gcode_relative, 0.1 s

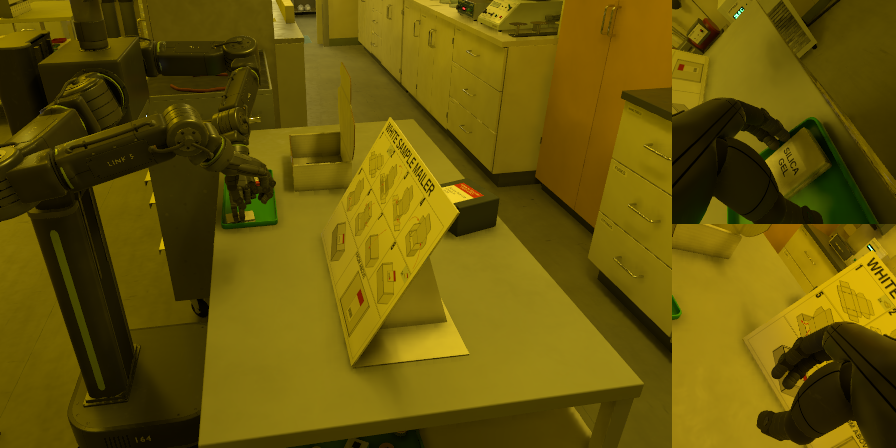R 381 -420 156, 8 3 -100, 90 42 9, 28, tips 12 19 104, 20 60 105, 5 59 105, -8 34 56, -18 33 50. L 339 -199 27, 0 0 -100, -10 100 0, 65, tips 13 0 104, 20 -78 105, 6 -78 105, -8 -34 55, -18 -33 50. Base. Camera 404 -1365 621, 12 86 -49, 99 -15 -2

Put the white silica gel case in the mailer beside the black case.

T1 G91 G1 X-0.1 Y-0.3 Z-0.1 A0.0 B0.0 C0.0 S28.8
T2 G91 G1 X-0.9 Y4.6 Z-0.3 A0.1 B0.1 C0.0 S65.3
